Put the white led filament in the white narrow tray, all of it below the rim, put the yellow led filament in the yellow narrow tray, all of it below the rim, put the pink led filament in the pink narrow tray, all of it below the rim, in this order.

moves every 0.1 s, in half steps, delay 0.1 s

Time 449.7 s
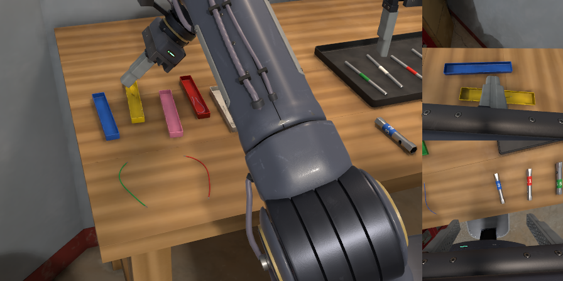C536 R584586427500600500598500522110e643508380 L463623454431570483477500597000e501543395

L521534465
L515532475
L509530482
L504522488
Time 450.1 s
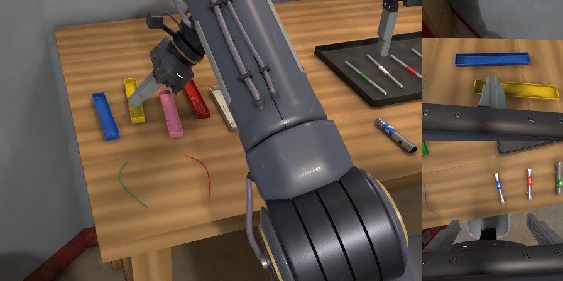C536 R584586427500600500598500522110e643508380 L467630449431570483477500597000e502543395

L502514492
L500506496
L500502496
hold
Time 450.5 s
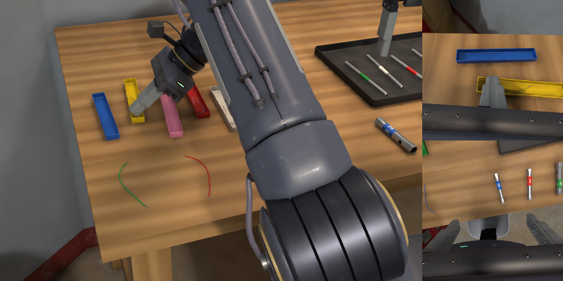C536 R584586427500600500598500522110e643508380 L467632448431570483477501597000e501543395

hold
hold
hold
hold
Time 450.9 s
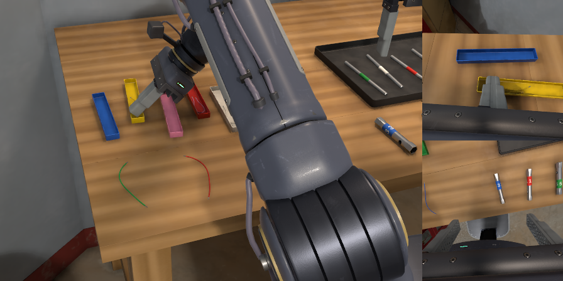C536 R584586427500600500598500522110e643508380 L467632448431571483477501597000e501543395

L500498500500500500514
hold
hold
hold
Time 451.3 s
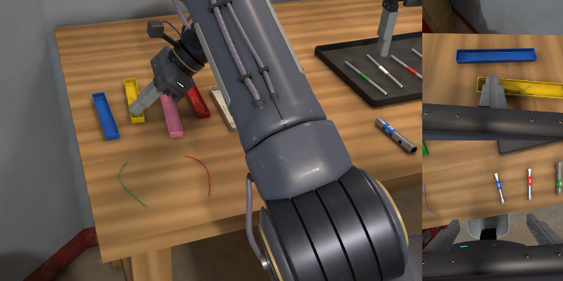C536 R584586427500600500598500522110e643508380 L467632448431571483477501597003e501543395

hold
hold
hold
L502494498
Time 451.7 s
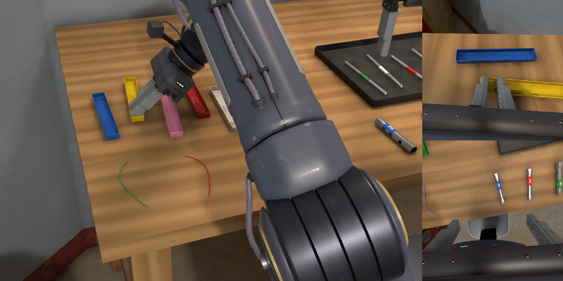C536 R584586427500600500598500522110e643508380 L467632448431571483477501597014e501543395

L502488498
L500478498
L504472498
L530464501
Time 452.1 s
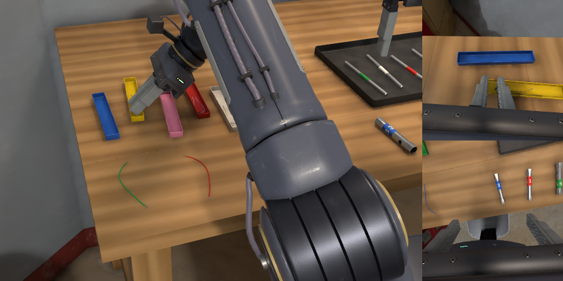C536 R584586427500600500598500522110e643508380 L467628448431571483477501597014e502541394

L562458506500498500500
L594462513502496500500
L614474514500494500500
L623490516500494502500e557518530
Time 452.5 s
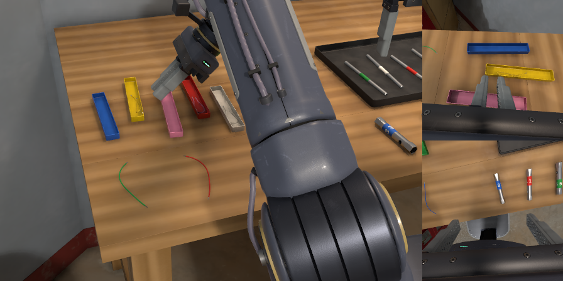C536 R584586427500600500598500522110e643508380 L484621450432571482474500597014e510539395

L625502517500494502500
L608512512500494500500
L588518509
L552514504
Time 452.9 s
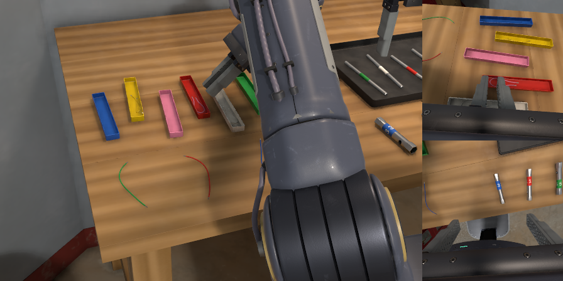C536 R584586427500600500598500522110e643507380 L506623453432570479471500596014e521544401

L520506501
hold
hold
hold
